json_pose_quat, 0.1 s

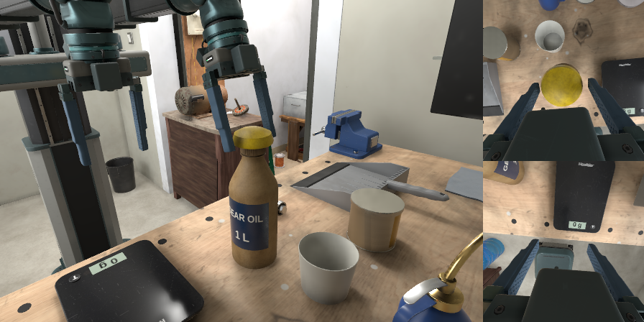R 754 -60 228, 0 0 -100, 0 -100 0, 80. L 890 110 239, 31 1 -95, 0 -100 -1, 80. Camera 1222 -193 386, -70 60 -39, 66 75 -3
{"right": {"position": [0.754, -0.060, 0.228], "rotation": [0.000, 1.000, 0.000, -0.001], "gripper": 0.080}, "left": {"position": [0.890, 0.110, 0.239], "rotation": [0.003, -0.988, 0.001, -0.155], "gripper": 0.080}}

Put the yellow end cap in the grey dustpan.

{"right": {"position": [0.754, -0.060, 0.227]}, "left": {"position": [0.890, 0.113, 0.239]}}
